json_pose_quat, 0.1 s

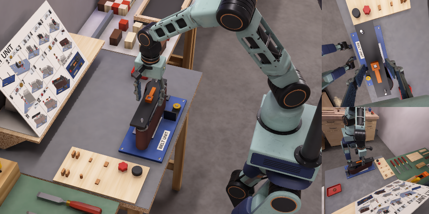R 489 -3 149, 0 0 -100, 100 0 0, 70. Base. Camera 96 1234 1400, 19 -68 -71, -95 -30 3
{"arm": {"position": [0.489, -0.003, 0.149], "rotation": [0.000, 0.706, 0.709, -0.001], "gripper": 0.070}, "base": [0.000, 0.000, 0.000]}

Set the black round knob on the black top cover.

{"arm": {"position": [0.489, -0.002, 0.169], "rotation": [0.001, 0.696, 0.718, -0.001]}}
